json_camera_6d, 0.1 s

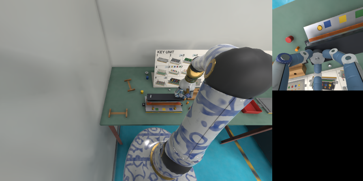R 298 31 685, 0 62 78, -67 -58 46, 24, tips 0 -20 146, 16 10 146, -17 11 146. Base. Camera 687, 0 -61 -79
{"arm": {"position": [0.298, 0.031, 0.685], "rotation": [-0.738, 0.530, -0.418, -0.675, -0.578, 0.458], "gripper": 0.024, "thumb": [0.000, -0.020, 0.146], "index": [0.016, 0.010, 0.146], "middle": [-0.017, 0.011, 0.146]}, "base": [0.000, 0.000, 0.000]}

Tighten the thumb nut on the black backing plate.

{"arm": {"position": [0.298, 0.031, 0.683], "rotation": [-0.962, 0.215, -0.167, -0.273, -0.754, 0.598], "gripper": 0.009, "thumb": [0.000, 0.004, 0.132], "index": [-0.011, -0.007, 0.126], "middle": [0.012, -0.009, 0.124]}, "base": [0.000, 0.000, 0.000]}
